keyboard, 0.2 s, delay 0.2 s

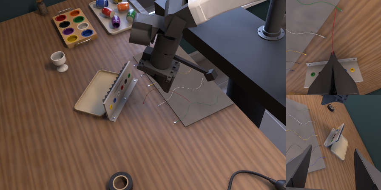R 33 534 927, -29 31 -91, -80 -60 5, 75. L 5 639 579, -29 95 6, -36 -5 -93, 0. Camera 1547, -7 75 66, 100 10 0

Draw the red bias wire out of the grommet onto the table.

L> d1
